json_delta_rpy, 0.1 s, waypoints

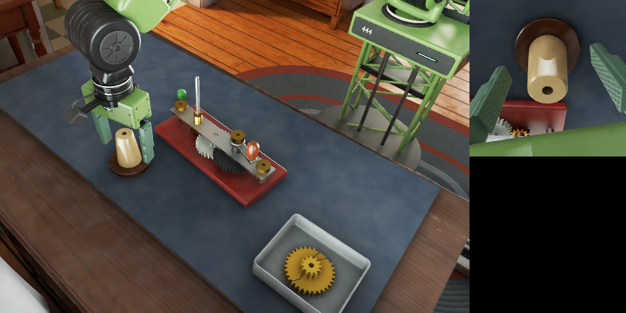R 1056 -96 59, 0 0 -100, 31 -95 0, 92. Camera 1302 413 606, -51 -46 -73, -71 71 5

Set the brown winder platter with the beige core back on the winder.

{"arm": {"position": {"x": 0.1, "y": -0.5, "z": -29.2}, "rotation": {"roll": -0.1, "pitch": -0.1, "yaw": 0.5}}}
